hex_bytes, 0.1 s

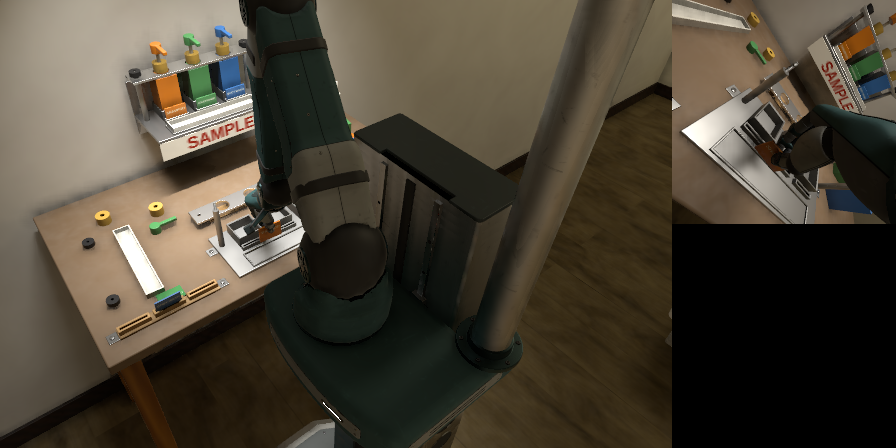R -142 808 873, 17 98 14, -61 0 79, 0, tips 15 40 124, 20 54 125, 4 53 125. Base. Camera 1720, 1 67 74, 100 -2 0

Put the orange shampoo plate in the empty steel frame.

800800800800800800FFF800800800800800800800800800800800800
